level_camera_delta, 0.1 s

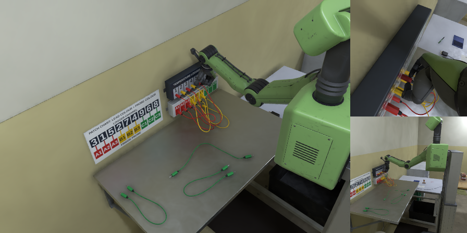R 49 854 1229, -51 85 -9, 61 43 66, 8, tips 18 31 106, 18 64 108, 6 43 74, -10 40 66. Base. Camera 1030, -5 65 76, 100 8 0

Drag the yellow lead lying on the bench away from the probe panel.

R516484497501501498501t500500500i500499500m500500500r500500500 B500500500
